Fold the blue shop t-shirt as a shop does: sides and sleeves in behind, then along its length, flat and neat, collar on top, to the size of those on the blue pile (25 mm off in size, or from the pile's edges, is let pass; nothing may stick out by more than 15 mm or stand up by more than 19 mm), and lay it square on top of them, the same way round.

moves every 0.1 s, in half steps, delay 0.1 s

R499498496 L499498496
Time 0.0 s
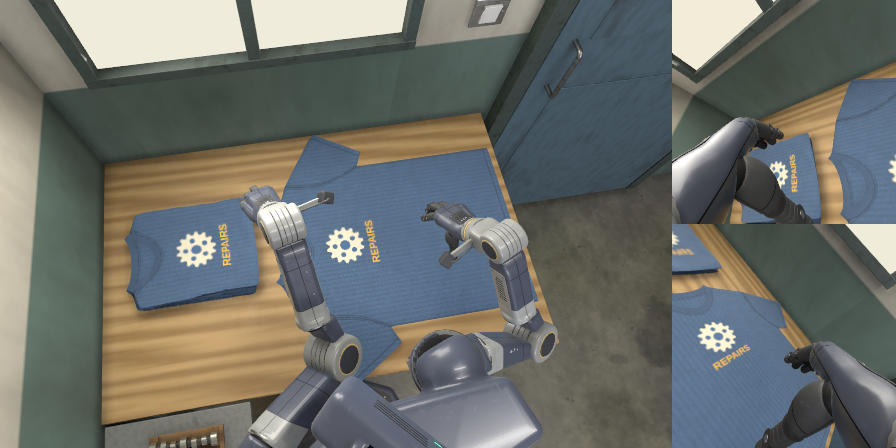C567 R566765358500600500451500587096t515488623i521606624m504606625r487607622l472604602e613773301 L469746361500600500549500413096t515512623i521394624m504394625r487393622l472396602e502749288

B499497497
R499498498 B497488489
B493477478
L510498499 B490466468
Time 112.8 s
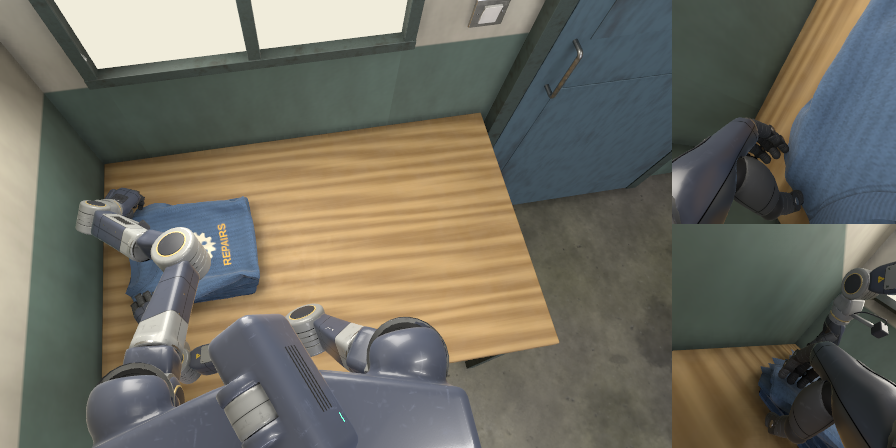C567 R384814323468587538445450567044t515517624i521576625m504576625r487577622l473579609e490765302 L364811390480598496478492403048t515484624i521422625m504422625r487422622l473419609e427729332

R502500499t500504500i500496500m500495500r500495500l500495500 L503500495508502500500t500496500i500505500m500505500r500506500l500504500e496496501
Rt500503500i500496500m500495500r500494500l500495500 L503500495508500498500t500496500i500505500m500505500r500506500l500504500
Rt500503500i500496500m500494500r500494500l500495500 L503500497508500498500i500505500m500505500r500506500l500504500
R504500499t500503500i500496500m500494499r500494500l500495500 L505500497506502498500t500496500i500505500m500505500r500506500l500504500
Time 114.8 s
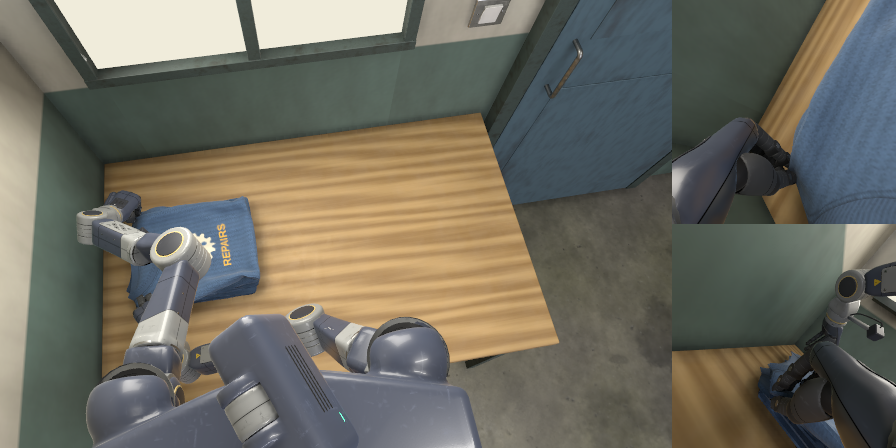C567 R383814323468586539445450566008t515537626i521553626m504566626r487561622l472549609e490764302 L365811390481598505476500403000t514461626i521447626m504453626r487453622l473450610e427729332

Rt503530486i498481492m501491497r501496499 Lt504467485i498520491m501508495
Rt505540477i497474487m501488495r501494498 Lt506457477i496526487m501511493
Rt506539478i497475488
hold
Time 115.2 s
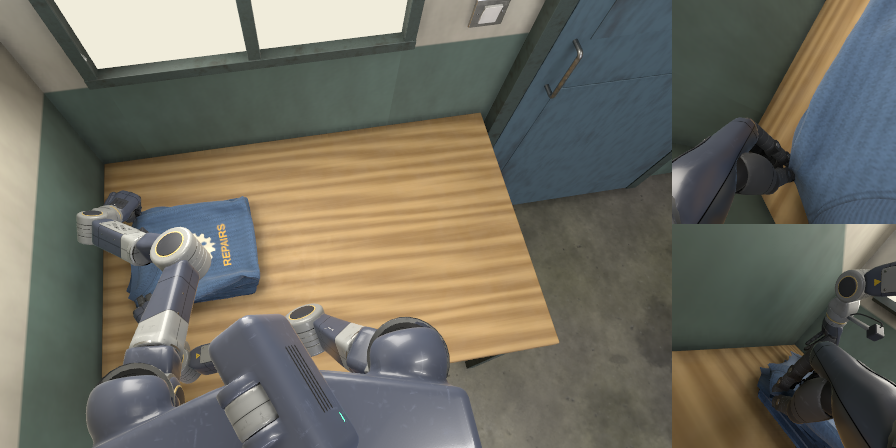C567 R383814323468586539445450566003t514539625i521553626m504562624r488560622l473552609e490764302 L365811390481598505476500403000t514458625i522447626m505454625r487453622l473451610e427729332

Rt506538479
R506502498 L504496499
R506498498 L506492498
R508490500498498499500 L508484500
R509480502497496497500 L510478499
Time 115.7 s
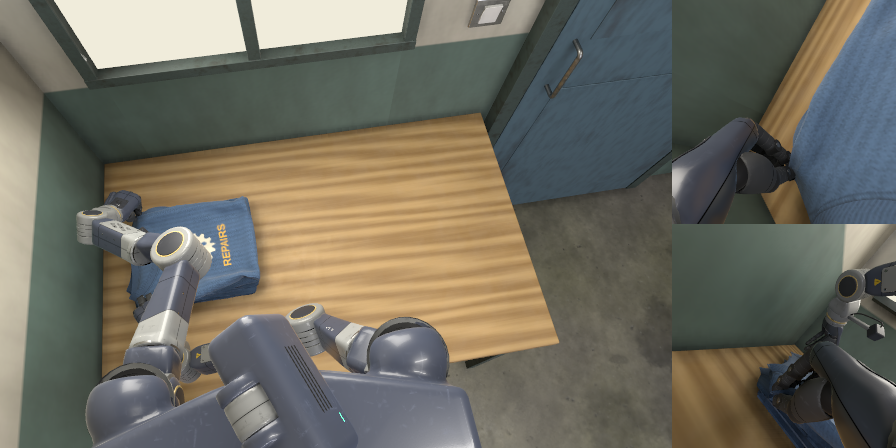C567 R384814323468586539445450566002t514540625i522553627m505561624r488559621l473553609e490765303 L365811390481598505476500403000t515457625i523447627m506454625r487453622l473451610e428729332

R509472504497496497500 L510472499
R509468504498496499500r500497499 L513468501
R511468503498496499500 L511468501
R509468504497496497500 L511470501e508478506
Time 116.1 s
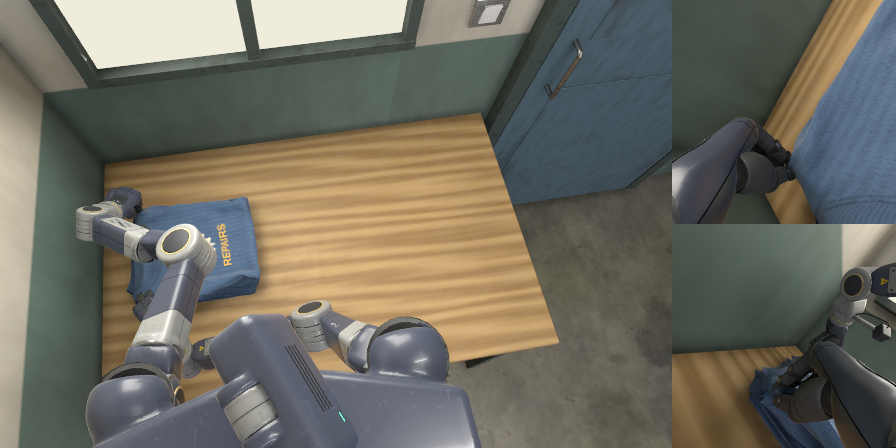C567 R386808324469588535441453566001t514540624i522553627m505560623r488557621l473553609e495766306 L367805390481598505476500403000t515457625i523447627m506454625r487453622l473451610e432726333

R509468502497496497500e509498518 L513470501e510480506
R509468502497496497500 L513468501
R509468504498496499500 L513470501
R509472502498496499500 L510474499
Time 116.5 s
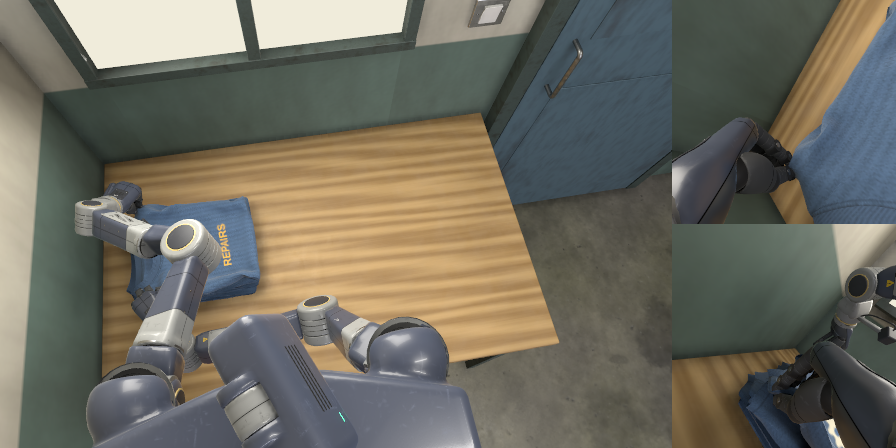C567 R387802325470590533438456565001t514540624i522553627m505560623r488557621l473553609e496766309 L369799391481598505476500403000t515457625i523447627m506454625r487453622l473451610e434722333

R509480502498498499500 L508480500
R504486501 L506486500
L504492499
R501496498
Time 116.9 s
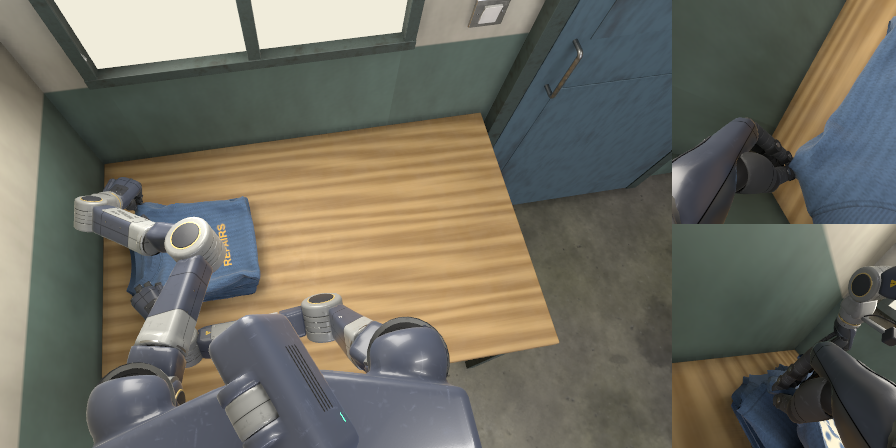C567 R388798326470590531437457564001t514540624i522553627m505560623r488557621l473553609e498766310 L371795391481598505476500403000t515457625i523447627m506454625r487453622l473451610e436720334

hold
hold
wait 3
R504496499500498500500 L504496499
R506492500 L506492500
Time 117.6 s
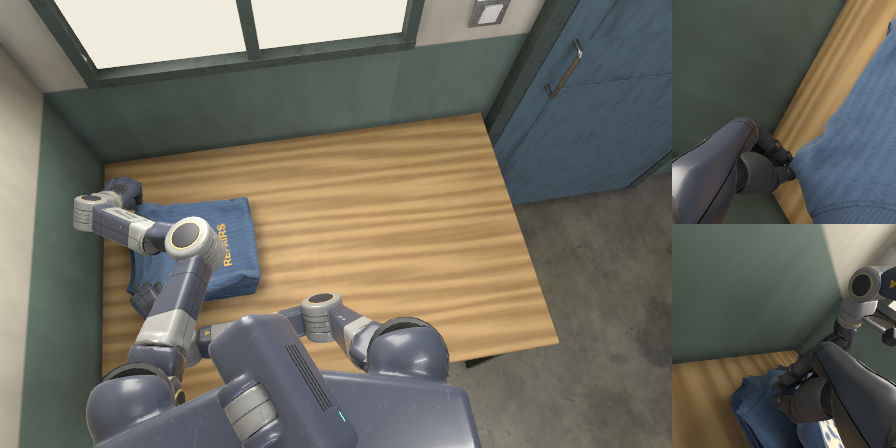C567 R388797326470590531437457564001t514540624i522553627m505560623r488557621l473553609e498766310 L371795391481598505476500403000t515457625i523447627m506454625r487453622l473451610e436720334

R510488499500498500500 L511486501500502500500
R515484500501498502500 L515482500498502501500
R519478501501496502500 L519476501498504501500
R521472503502494501500 L523470502498504499500e511480501
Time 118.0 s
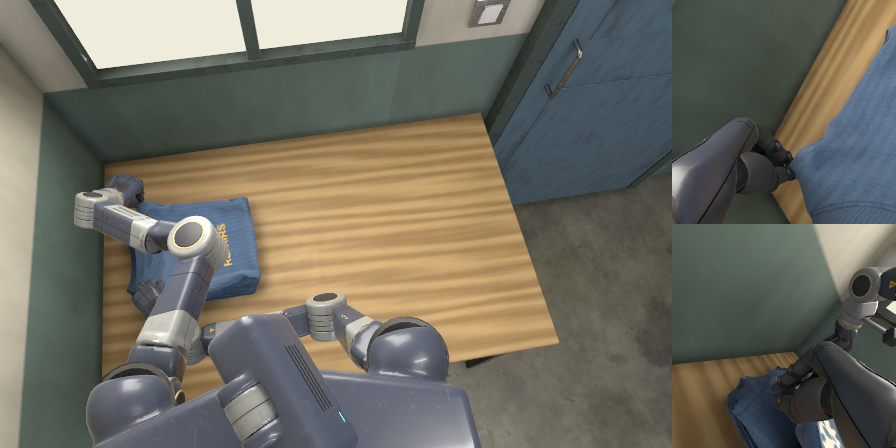C567 R390795326469590530436457563001t514540624i522553627m505560623r488557621l473553609e500767310 L373792392481598504475499403000t515457625i523447627m506454625r487453622l473451610e438719334

R526466504503494503500 L530466503496506499500e516476500
R532462502503492503500 L534462506496506499500e518478499
R536458503503492503500 L539458508496506499500e520476499
R541456506503492503500 L541454508496508501500
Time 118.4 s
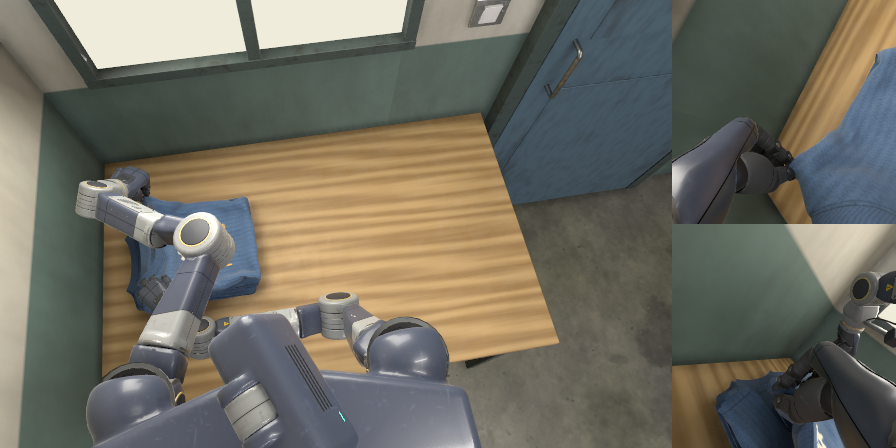C567 R396787327465589530433454559001t514540624i522553627m505560623r488557621l473553609e507770312 L379785393482598502471497404000t515457625i523447627m506454625r487453622l473451610e442714333

R543456507503490503500 L545454507496508501500
R543458505503490503500 L548454508496508499500
R543458505503490505500 L548456508494508500500
R545458507505490505500 L546458511494508500500
